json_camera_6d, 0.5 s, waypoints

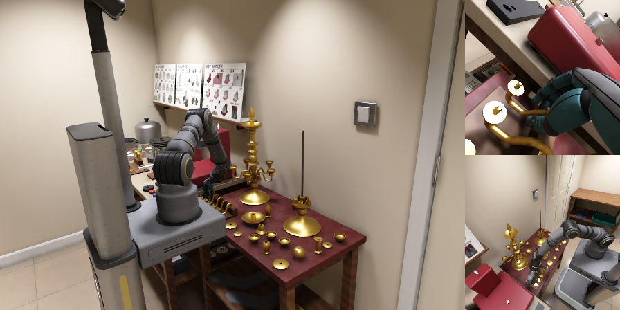R -117 199 1534, -2 94 33, -57 -29 77, 16, tips 13 25 104, 20 54 105, 5 54 106. Base. Camera 704, -6 -95 -31
{"arm": {"position": [-0.117, 0.199, 1.534], "rotation": [-0.824, 0.172, -0.539, -0.565, -0.288, 0.773], "gripper": 0.016, "thumb": [0.013, 0.025, 0.104], "index": [0.020, 0.054, 0.105], "middle": [0.005, 0.054, 0.106]}, "base": [0.000, 0.000, 0.000]}

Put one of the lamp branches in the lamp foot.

{"arm": {"position": [-0.116, 0.206, 1.536], "rotation": [-0.825, 0.174, -0.538, -0.565, -0.289, 0.773], "gripper": 0.014, "thumb": [0.013, 0.027, 0.104], "index": [0.020, 0.051, 0.105], "middle": [0.005, 0.051, 0.106]}, "base": [0.000, 0.000, 0.000]}
